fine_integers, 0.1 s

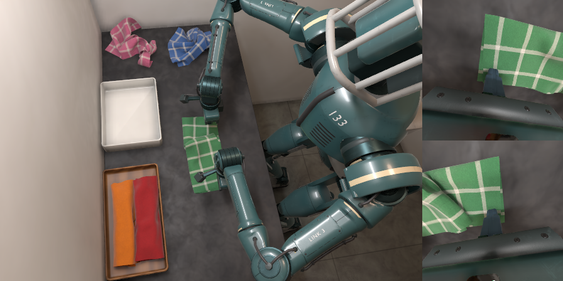R 372 -173 15, -1 3 -100, 1 -100 -3, 0. L 364 53 15, 1 -4 -100, 1 -100 4, 0. Camera 511 372 1063, -12 -40 -91, -99 15 6
37223,-17295,1477,-31118,-172,211,0,36427,5304,1472,31023,197,219,0

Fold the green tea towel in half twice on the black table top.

37106,-17856,1176,-31136,-160,258,0,36413,5978,1273,31065,214,187,0
